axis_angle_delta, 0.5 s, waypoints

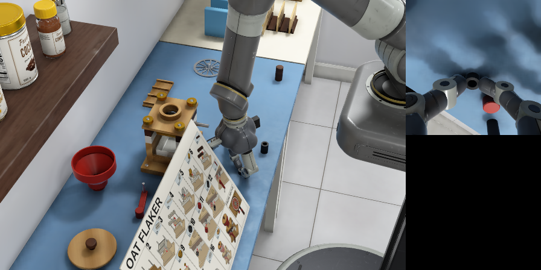R 396 77 25, -9 -11 -99, 77 -64 0, 14, tips 0 -21 176, 30 110 169, 0 16 178, -30 110 169. Base. Camera 89 1090 1098, 28 -68 -67, -93 -38 -1

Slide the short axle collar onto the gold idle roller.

position: -1.4 -1.8 4.4; rotation: -0.73 -0.68 0.03 0.2; gripper: 0.0; thumb: 0.0 0.6 -0.2; index: 0.0 -0.4 0.2; middle: 0.0 -0.9 -0.3; ring: 0.0 -0.4 0.2
base: 0.0 0.0 0.0
